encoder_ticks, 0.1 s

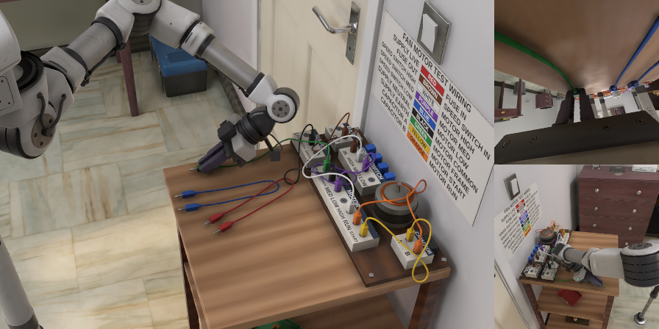R joints -33 100 118 97 56 104 149, 593 -18 835, -69 32 -64, -42 -91 0, 11. Torso joints 623. Base. Camera 80 -944 1802, 41 61 -68, 83 -56 -1
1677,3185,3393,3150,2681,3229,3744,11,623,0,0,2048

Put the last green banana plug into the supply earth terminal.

1676,3184,3395,3151,2685,3226,3744,0,623,0,0,2048
